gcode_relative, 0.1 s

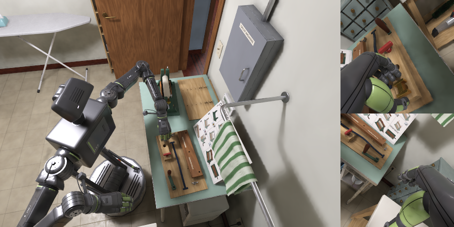R 340 -258 292, 1 0 -100, 82 57 1, 96, tips 15 -12 123, 21 106 124, 4 106 125, -13 107 122, -28 104 102. L 359 236 63, 0 -1 -100, -56 83 0, 41, tips 15 -19 124, 21 -75 125, 4 -75 126, -12 -75 122, -28 -78 110. Base. Camera 595 -357 1212, -17 56 -81, 94 34 3

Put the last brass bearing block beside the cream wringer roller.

T2 G91 G1 X0.2 Y-0.5 Z-1.2 A0.0 B0.0 C0.0 S41.1
